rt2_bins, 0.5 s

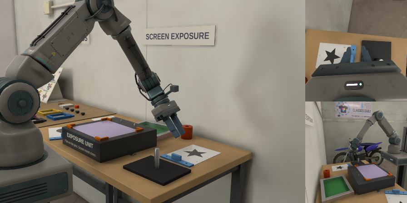R 613 -46 129, 22 -56 -80, -95 -32 -3, 32. Camera -105 -836 446, 59 79 -19, 80 -60 1

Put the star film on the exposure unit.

0 133 178 92 130 138 99 181
